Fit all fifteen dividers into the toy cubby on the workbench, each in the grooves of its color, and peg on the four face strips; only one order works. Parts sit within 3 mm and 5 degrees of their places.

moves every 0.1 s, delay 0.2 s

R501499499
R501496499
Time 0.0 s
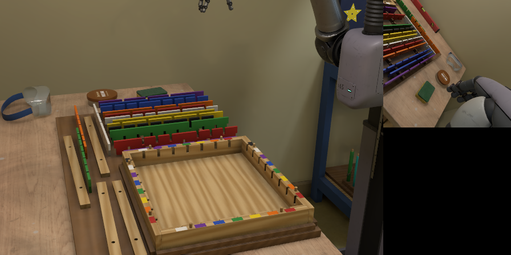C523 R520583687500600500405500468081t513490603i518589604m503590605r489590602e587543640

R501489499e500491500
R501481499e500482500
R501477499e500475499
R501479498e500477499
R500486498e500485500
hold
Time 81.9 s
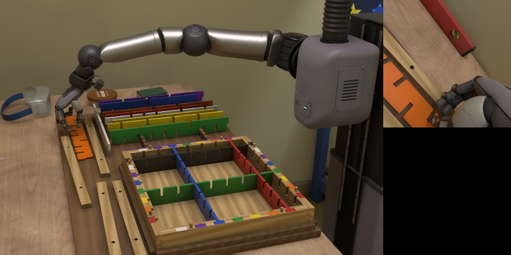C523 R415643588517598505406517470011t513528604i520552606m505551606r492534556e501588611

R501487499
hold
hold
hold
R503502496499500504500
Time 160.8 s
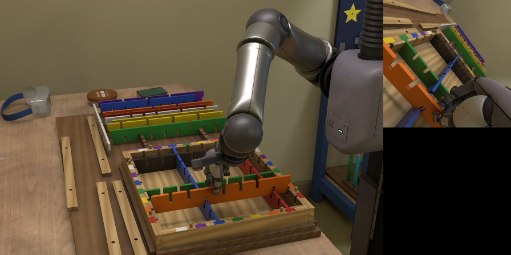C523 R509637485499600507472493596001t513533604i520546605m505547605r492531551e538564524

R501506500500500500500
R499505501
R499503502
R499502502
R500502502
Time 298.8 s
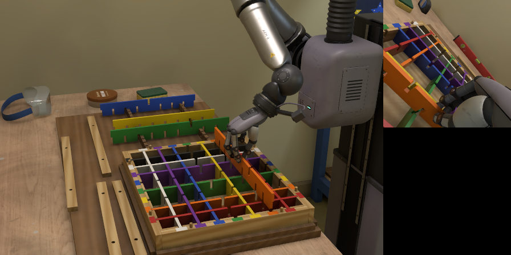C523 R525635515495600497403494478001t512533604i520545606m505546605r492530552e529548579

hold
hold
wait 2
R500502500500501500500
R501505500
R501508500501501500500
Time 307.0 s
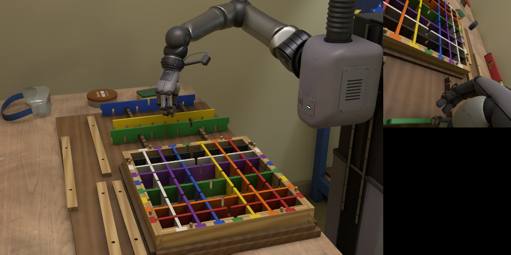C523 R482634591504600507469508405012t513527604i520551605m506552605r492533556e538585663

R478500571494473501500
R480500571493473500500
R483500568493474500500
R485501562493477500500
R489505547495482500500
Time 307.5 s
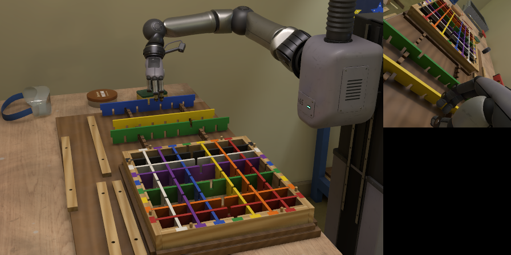C523 R472634622501600499507499400012t513527604i520551605m506552605r492533556e537587663

R493509530497488500500
R496508514499493500500
R499505505
hold
hold
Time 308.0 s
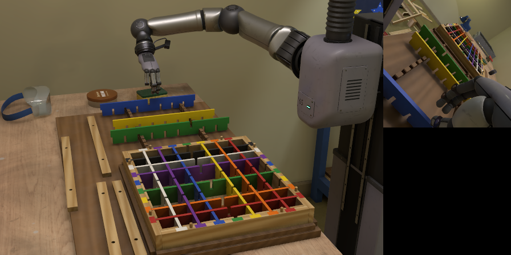C523 R469637638502600492528492404012t513527604i520551605m506552605r492533556e531586658

hold
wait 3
R501498498
hold
hold
hold
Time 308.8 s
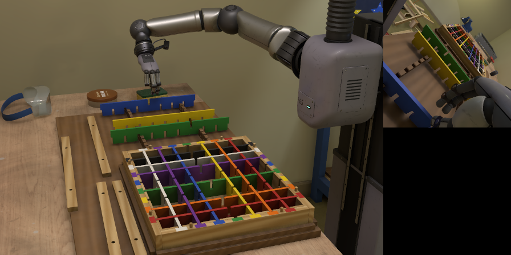C523 R469637638502600493528492404012t513527604i520551605m506552605r492533556e531586658

R501508500
R502516500
R502520500500501500500
R502518499
R501511499
R501505499
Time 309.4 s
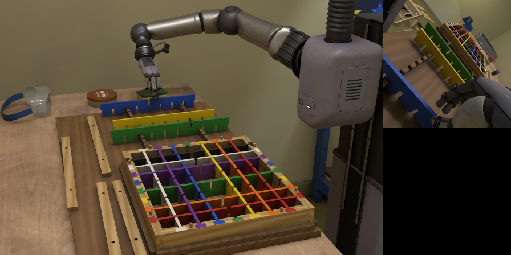C523 R469642638502600492528492404012t513527604i520551605m506552605r492533556e531587658

hold
hold
Rt500504500i500497500m500497500
Ri500496500m500496500
Rt500505500m500496500
Rt500504500i500496500m500496500
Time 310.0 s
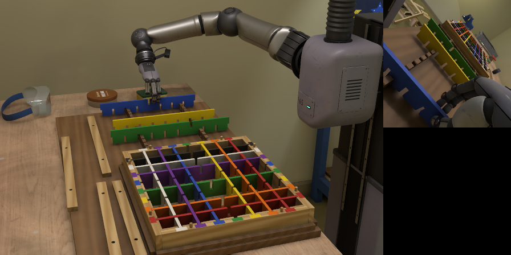C523 R469644638502600492527492404009t513529604i520550605m506551605r492533556e530588658

Rt500504500i500496500m500496500
Rt500501500i499500500m500499500
Rt501508497i499498499m499498499r500501499
Rt502516493i498494497m499494496r500500498
Rt502520491i498491496m499491495r500500497
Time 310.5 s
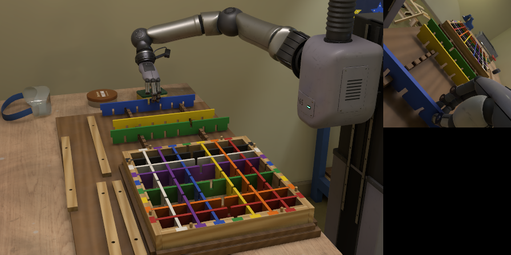C523 R469644638502600492527492404004t513531605i520547605m506547605r492533556e530588658

Rt502518492
Ri498491496r500500498
Rr500500498
Rr500500498
hold
Rr500500498
Rr500498501
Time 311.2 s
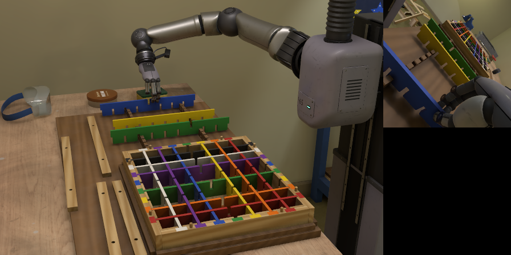C523 R469644638502600492527492404001t513533604i519547605m505547605r492533550e530588658

hold
hold
Rr500498501
Rr500498501
Rr500498501
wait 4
R501487499
R501474499
R501461499
R502456496
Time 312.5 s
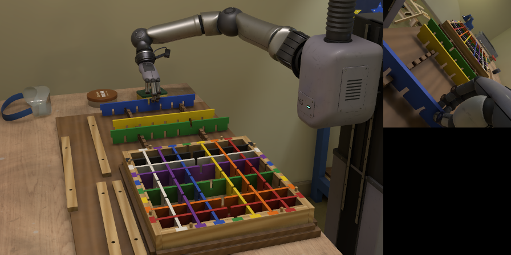C523 R469643638502600492528492404001t513533604i519547605m505547605r492529553e531587658

R506459482500503500500
R512467465500507499500e517502512
R519479447500510499500e522509516
R524489436500512500500
R526495430500511500500
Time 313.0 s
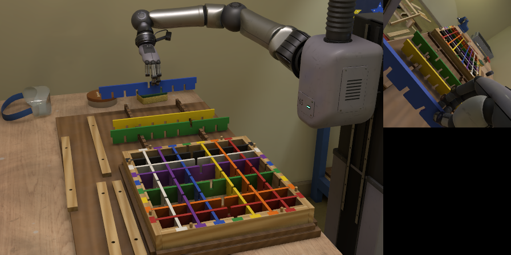C523 R471627631502600492523492403001t513534604i519547605m505547605r492529553e536586662

R527498427500510500500
R527499426499508500500
R527500426499507500500
R527500426499505500500
R527500426
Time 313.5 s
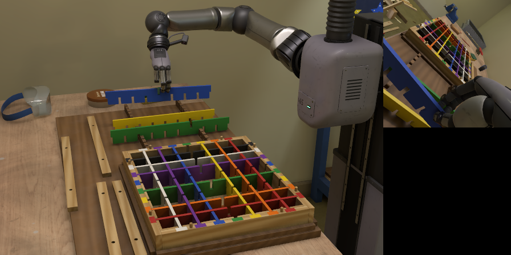C523 R481625602501600493509493401001t513534604i519547605m505547605r492529553e539587664

R527500426
R527500426
R527500426499499500500
R527501426499498500500
R527501426499496500500
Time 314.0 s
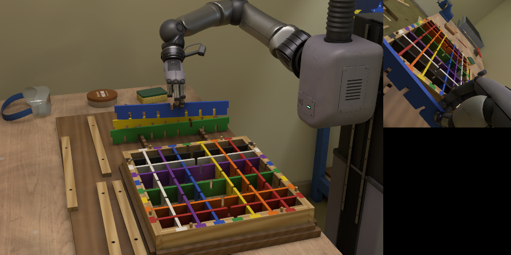C523 R492625571501600493505493400001t513534604i519547605m505547605r492529553e530574654

R526501426500494500500e471474444
R527501426500492500500e472480439
R526501426500490500500
R526501427499488500500
R525503432499487500500
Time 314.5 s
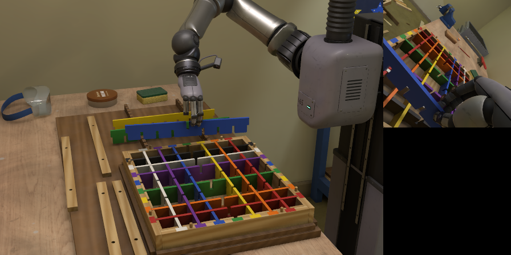C523 R502625540501600493513493401001t513534604i519547605m505547605r492529553e518563630

R520509446499490500500
R513514464499493500500
R507513481
hold
hold
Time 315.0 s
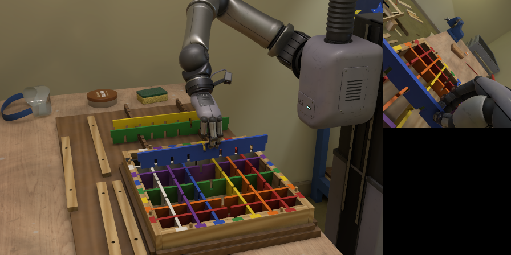C523 R510628517503600493527493404001t513534604i519547605m505547605r492529553e512564610

hold
hold
R501503500499499501500
R502507501499499503500
R502511501
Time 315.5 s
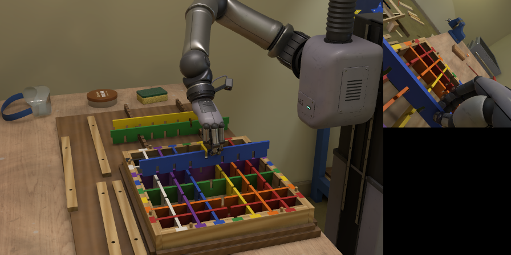C523 R510630516502600492528492404001t513534604i519547605m505547605r492529553e511564610

R501512500499499502500
R501513500
R501513499
R501510500500500500500
hold
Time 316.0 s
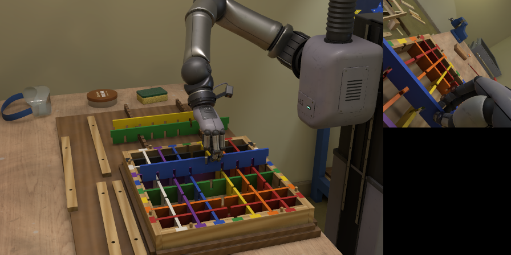C523 R511635516500600491529491405001t513534604i519547605m505547605r492529553e510566609

hold
hold
hold
R500502500
R500505500
R499507501
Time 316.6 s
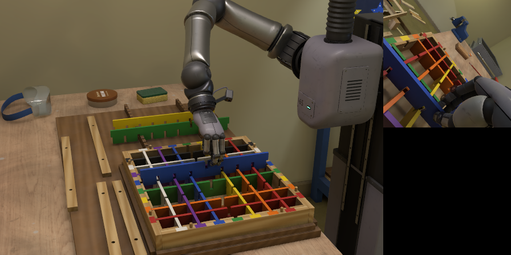C523 R511637516500600491529491405001t513534604i519547605m505547605r492529553e510567609

R500508501
R501507500
R502505499
R503503498
R503503497
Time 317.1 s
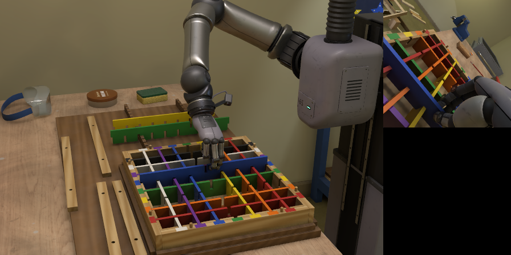C523 R510640516500600491529491405001t513534604i519547605m505547605r492529553e510568609

R502503497
R501503497
R499502498
R499500499500501501500
R499500500
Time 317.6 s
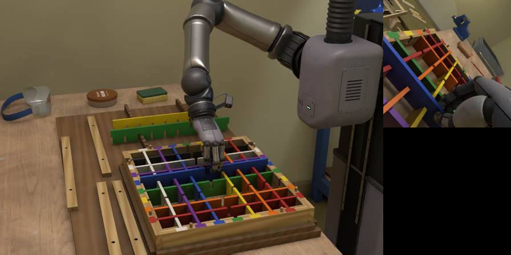C523 R510641516500600491529492405001t513534604i519547605m505547605r492529553e509568608

R500500501
hold
hold
R500499500
hold
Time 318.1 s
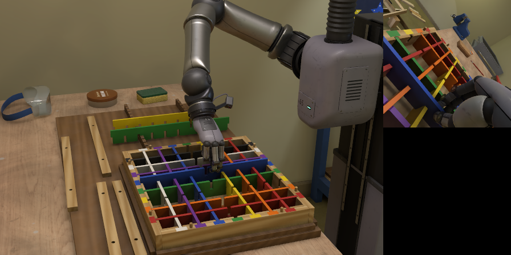C523 R510641516499600491528492404001t513534604i519547605m505547605r492529553e510568608

hold
R500500500
R501503500
R501505499500500499500
R501507499
R501507499
R501506500
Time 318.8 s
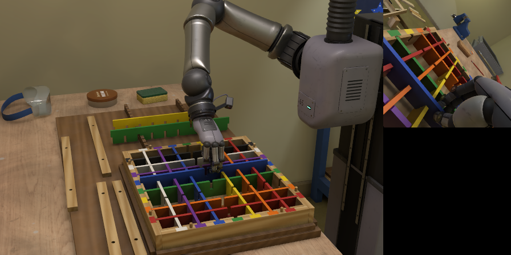C523 R510642516500600491528492404001t513534604i519547605m505547605r492529553e509569607

R500506499
R500505499
hold
R501501500
hold
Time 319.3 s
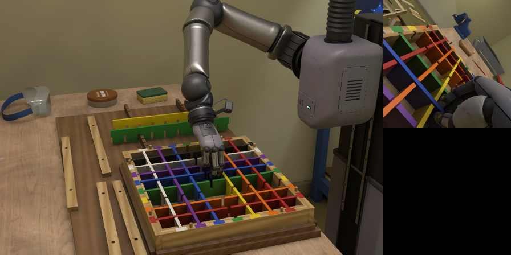C523 R510645516500600491528491404001t513534604i519547605m505547605r492529553e509570607

hold
Rt501509497i499495498m500496498
Rt501500500i500499500m500499500
Rt500499500i500502500m500501500
Rt500498500i500503500m500503500
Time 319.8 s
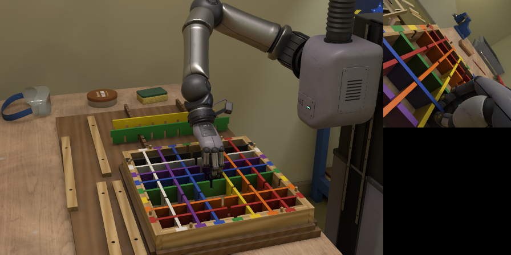C523 R510645516500600491528491404001t513533604i519547605m505547605r492529553e509570607

Rt500498500i500503500
hold
Rt500498500i500501500m500501500r500501501
Rt500498500m500501500r500503502
Rt500498500
Rt500498500m500501500r500503502
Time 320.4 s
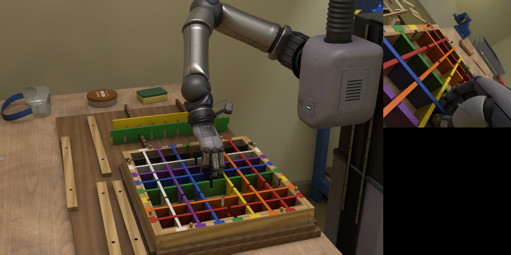C523 R510645516500600491528491404008t512530604i520551605m505551605r492530553e509570607

R501493499
R501482500i500501500
R497472508
R491469524
R484475542
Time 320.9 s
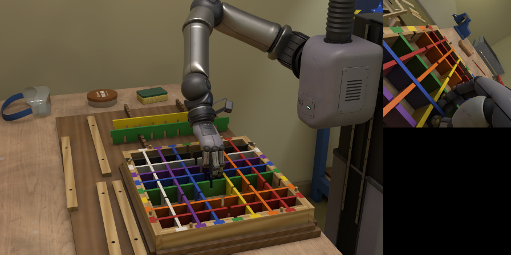C523 R510642516500600491528491404011t512527604i520551605m505552605r492533556e510568609

R479485557e509511559
R476494565501500499500e512518563
R474499568
R474500569
R474500569
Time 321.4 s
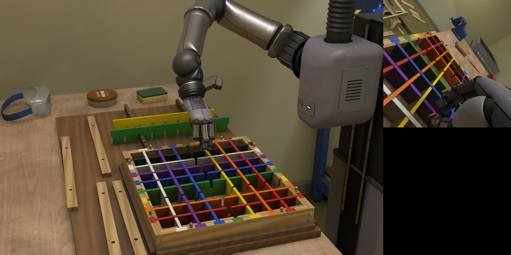C523 R503634536501600491528491404012t512527604i520552605m505552605r492533556e514571632

R474500570501500499500
R473500570
R474500569
R474501567
R478504558
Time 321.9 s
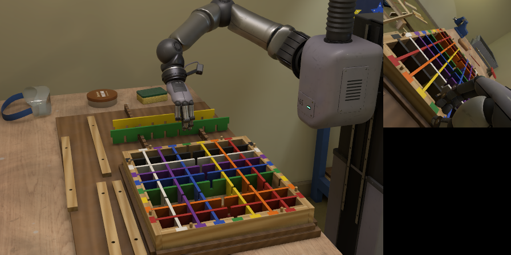C523 R492634566502600491528491404012t512527604i520552605m505552605r492533556e525580652

R483509543
R490511526
R495508512
R498503504501500499500
hold
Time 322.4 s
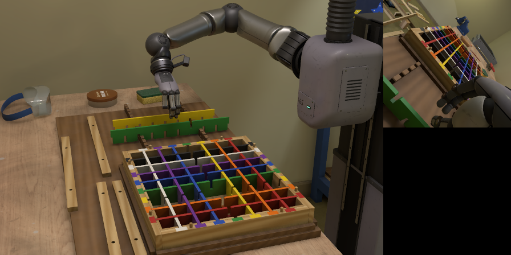C523 R484637587502600492528491404012t512527604i520552605m505552605r492533556e531585658

R500500499501500500500
hold
hold
R501507499
R501515499
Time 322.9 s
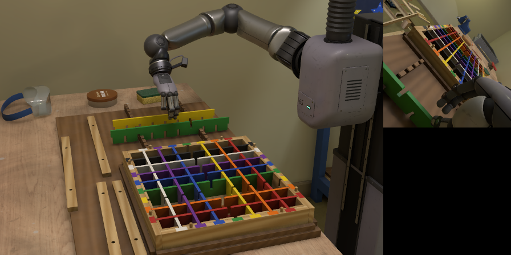C523 R484637587502600493528492404012t512527604i520552605m505552605r492533556e530585657

R501520499
R501518499
R500511499
hold
R501501499
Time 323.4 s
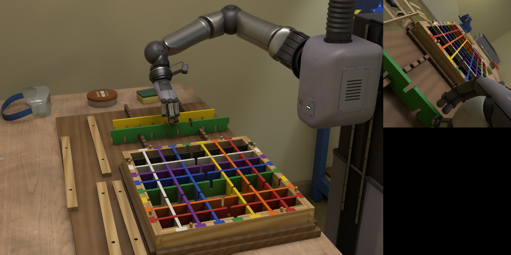C523 R484644587502600493528492404012t512527604i520552605m505552605r492533556e529586657

R501500499
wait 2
Rt500504500i500496500m500495500
hold
Ri500496500m500495500
Rt500504500i500496500m500495500
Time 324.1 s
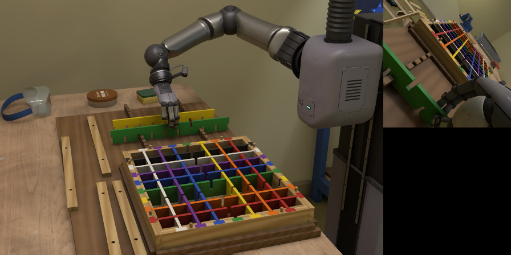C523 R484644587502600493528492404006t512530604i520549605m505548605r492533556e529586657

Rt500499500i500496500m499500500
Ri500495500m500501499
Rt501505498i500499499m500497498
Rt502514496i499496498m500493498r500500498
Rt502521492i498493496m499490496
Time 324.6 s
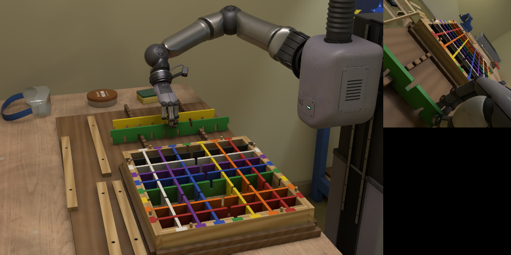C523 R484644587502600493528492404004t512529604i520545606m505547605r492533556e529586657

Ri498492496m499490495r500500497
Ri498491496
Rr500500498
Rm499490495r500500498
Ri498492497r500500498
hold
Rr500500498
Rr500498501
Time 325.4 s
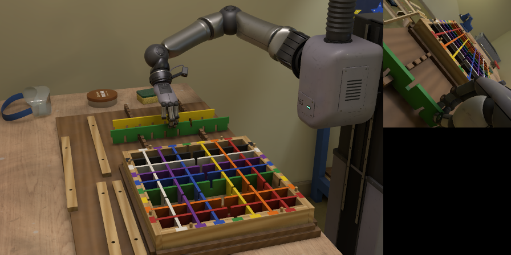C523 R484644587502600493528492404001t513532604i519546605m506546605r492533550e529586657

hold
hold
Rr500498501
Rr500498501
Rr500498501
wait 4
R501487499
R501474499
R501461499e505495503
R501457498500502500500e505495503
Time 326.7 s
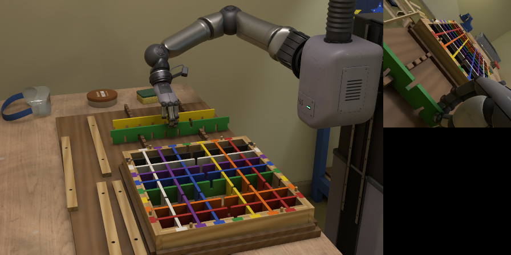C523 R484643587502600493528492404001t513532604i519546605m506546605r492529553e530586657

R503460490500509500500
R506466481500517500500
R511478470500526500500
R513489462500532500500
R515497456500536500500
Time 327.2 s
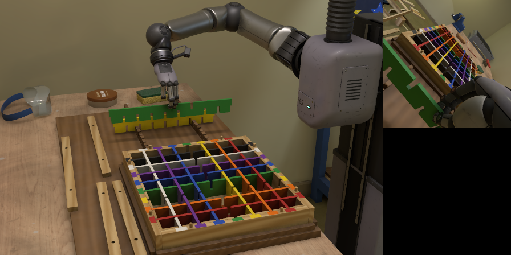C523 R485627583501600493516493402001t513532604i519546605m506545605r492529553e533583659

R516499453500537500500
R516499452499536500500
R517499451499535500500e490458473
R517499450499534500500e487451460
R518499449499534500500e483452449
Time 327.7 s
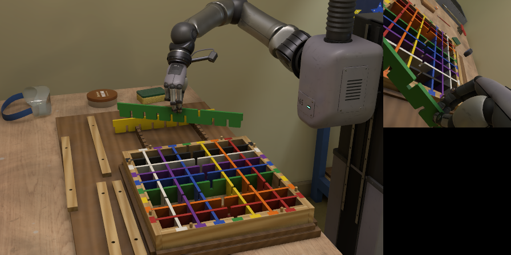C523 R490626565497600494466493406001t513532604i519546605m506545605r492529553e531572654

R518499445499534500500e480455435
R520499439498536500500e480459420
R521499432498536500500e484464405
R523499428498535501500e491472397
R524499427499531501500
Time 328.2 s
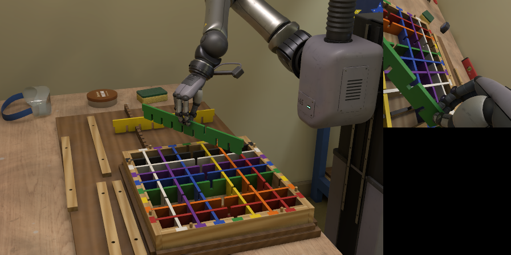C523 R497626543495600496425494434001t513532604i519546605m506545605r492529553e523553625

R524501430499525501500
R521506441499519500500
R516512457499512500500
R510514475
hold
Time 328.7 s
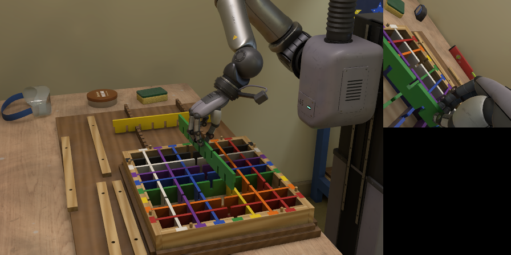C523 R506626514493600498405493468001t513532604i519546605m506545605r492529553e524549587

R502504497499501500500
Re497503500
hold
hold
hold
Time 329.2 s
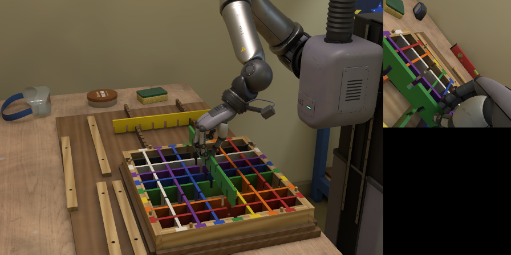C523 R508630509493600497404492472001t513532604i519546605m506545605r492529553e524551583

R500499500
hold
R500499501
R499499501
hold
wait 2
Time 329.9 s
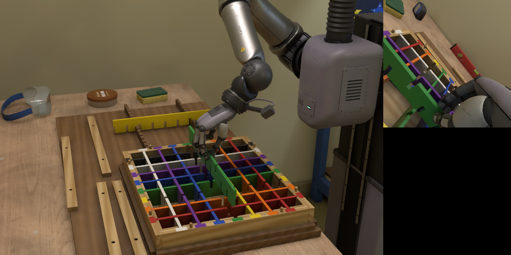C523 R507630510493600497404492472001t513532604i519546605m506545605r492529553e524551584

R501504499502498500500
R501508499503497500500
R501512499503497500500
R501512499
R501513500
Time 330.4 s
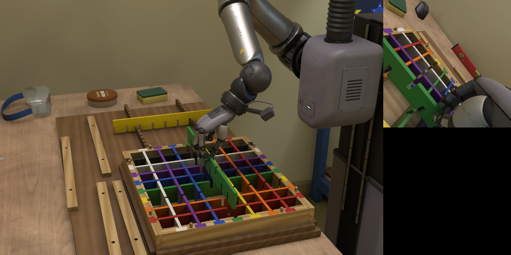C523 R507632510493600500405493470001t513532604i519546605m506545605r492529553e524552582

R501513500
R501510500
hold
hold
hold
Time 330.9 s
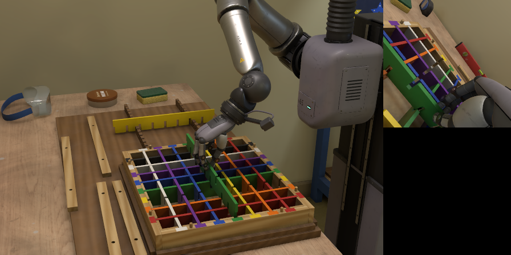C523 R507637510493600500405493469001t513532604i519546605m506545605r492529553e523553580

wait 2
R501502500
R501505500
R502507500
R502508500
R501507500
R500505499
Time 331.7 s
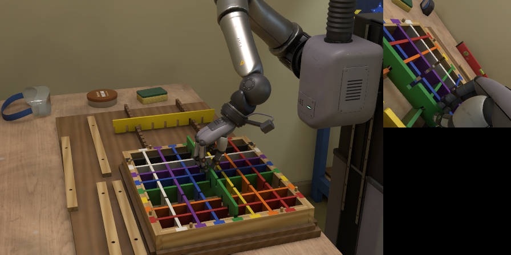C523 R507638510493600500405493469001t513532604i519546605m506545605r492529553e523554579

R499503498
R498503498
R498503499
R498503500501500500500
R499503501
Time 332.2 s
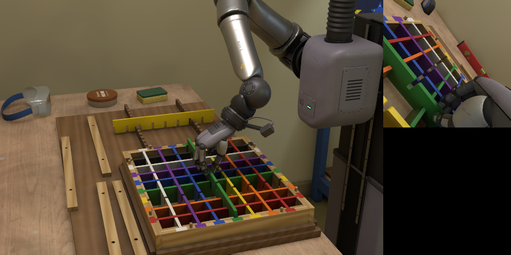C523 R507640509493600500405493469001t513533604i519546605m506545605r492529553e523555578

R500500501501500501500
R501499502
hold
hold
R501500500
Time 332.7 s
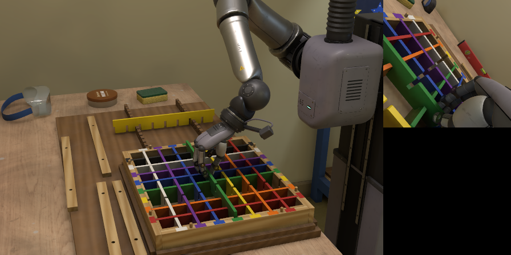C523 R507641510492600501405493469001t513533604i519546605m506546605r492529553e523555578

R501502500
R501504499499500500500
R500505499e496506499
R500506499
R500506500
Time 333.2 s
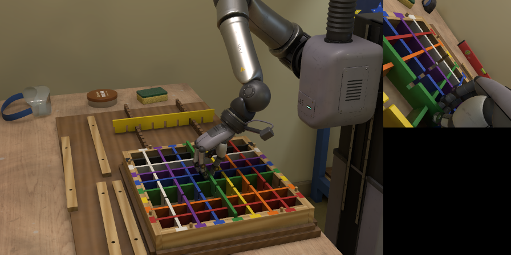C523 R507642510492600501405493469001t513533604i519546605m506546605r492529553e522556578

R500506500
R500505500
R500504500
hold
hold
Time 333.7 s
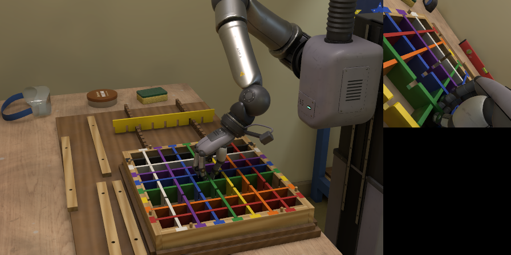C523 R507644510492600500405493469001t513532604i519546605m506545605r492529553e522557577

hold
Rt501509497i499496499m499495498
Rt500499500i500499500m500499500
Rt500498500i500501500m500501500
Rt500498500i500503500m500503500
Rt500498500i500504500m500504500
Rt500498500
